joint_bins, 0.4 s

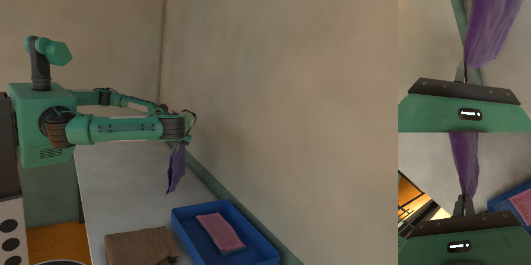R joints 99 38 -106 87 -67 80 0, 626 -187 288, -18 19 -97, 68 -69 -26, 5. L joints 85 20 -91 73 79 -45 -79, 788 -21 285, 46 -48 -75, -52 54 -66, 4. Torso joints 744. Base. Camera -173 -1333 889, 61 73 -32, 79 -61 11

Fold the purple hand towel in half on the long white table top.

128 128 128 128 128 128 128 0 128 128 128 128 128 128 128 0 128 128 128 128
